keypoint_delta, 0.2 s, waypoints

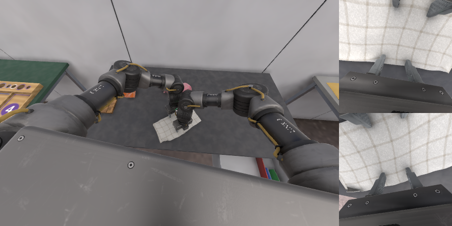R 79 709 289, 0 100 0, 89 0 46, 55. L 31 710 398, 0 100 0, -89 0 -46, 55. Base. Head 12 60. Camera 1524, 0 87 50, 100 0 0

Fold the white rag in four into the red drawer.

R500501500 L500502500500500500500500500 B500500500
